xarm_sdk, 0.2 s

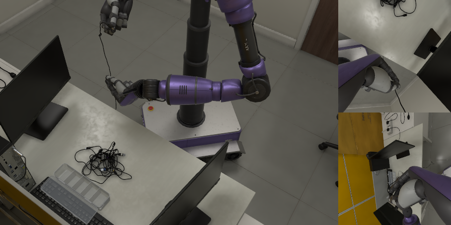R 482 205 1287, 7 100 3, 53 -1 -85, 1, tips 27 66 217, 41 94 220, 11 93 218, -18 74 98, -39 73 89. L 528 203 941, 53 -85 -1, -7 -5 100, 0, tips 26 -72 219, 31 -93 220, 11 -79 110, -18 -75 98, -39 -74 89. Camera 471 1529 2286, -12 -62 -78, -98 17 2
right.set_servo_cartesian([482.0, 205.0, 1287.2, -87.8, -32.0, -5.4])
right.set_gripper_position(5)
right.move_thumb(26.7, 66.3, 217.4)
right.move_index(41.2, 93.5, 219.5)
right.move_middle(10.7, 93.4, 218.1)
right.move_ring(-18.0, 74.4, 98.4)
right.move_little(-38.9, 73.3, 89.0)
left.set_servo_cartesian([527.9, 203.5, 940.6, 90.3, -4.9, 32.1])
left.set_gripper_position(0)
left.move_thumb(26.0, -72.1, 218.8)
left.move_index(31.4, -92.8, 220.0)
left.move_middle(11.4, -78.5, 110.0)
left.move_ring(-18.1, -75.0, 97.9)
left.move_little(-39.0, -73.6, 88.8)

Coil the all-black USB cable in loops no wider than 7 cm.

right.set_servo_cartesian([481.0, 204.5, 1284.9, -87.5, -34.8, -5.6])
right.set_gripper_position(0)
right.move_thumb(28.7, 92.9, 207.8)
right.move_index(38.6, 80.2, 214.5)
right.move_middle(10.0, 84.2, 213.4)
right.move_ring(-18.3, 74.8, 98.3)
right.move_little(-37.7, 72.6, 89.0)
left.move_thumb(28.7, -103.8, 206.7)
left.move_index(34.0, -66.7, 208.8)
left.move_middle(11.4, -78.1, 110.4)
left.move_ring(-18.5, -75.5, 97.7)
left.move_little(-37.5, -72.8, 89.3)
